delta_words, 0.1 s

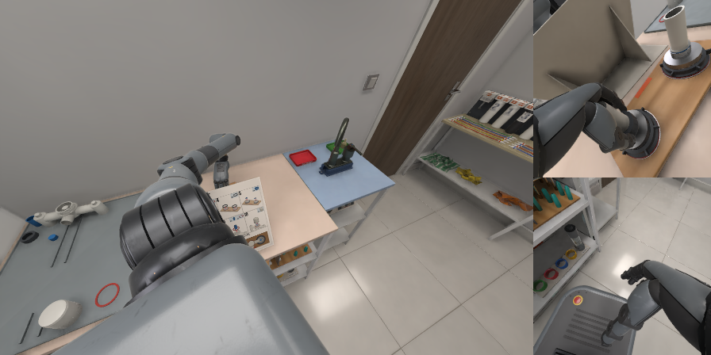R 151 986 -51, -52 85 9, 78 43 46, 96, tips 17 -13 122, 29 106 123, 6 107 125, -18 107 121. L -218 658 570, 1 100 1, -10 -1 100, 43, tips 17 -16 124, 26 -75 125, 6 -76 125, -13 -41 58. Base. Head 54 46. Camera 1564, 0 72 70, 100 0 0

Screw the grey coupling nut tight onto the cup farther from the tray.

R right 0t500500500i500500500m500500500r500500500 L down 2 cw 2 close 15t499488498i500505499m500506498r500500500 E499500
